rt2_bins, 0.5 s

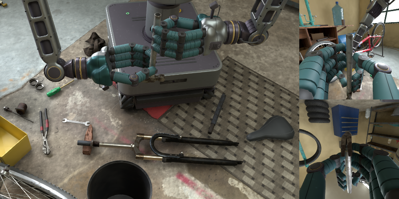R 504 -183 541, 11 99 4, -99 11 -1, 17, tips 0 -27 231, 37 16 234, 0 18 235, -37 19 234. L 506 -158 689, -9 -100 -1, -99 9 -4, 24, tips 0 28 232, 37 -24 235, 0 -24 235, -37 -24 235. Camera 1372 -420 1402, -62 18 -76, 20 98 7

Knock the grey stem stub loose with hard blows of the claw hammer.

0 128 128 128 128 128 128 253 128 128 128 128 128 128 128 128 128 128 128 128 128 130 128 128 128 128 198 128 134 128 128 121 128 128 121 128 128 121 128
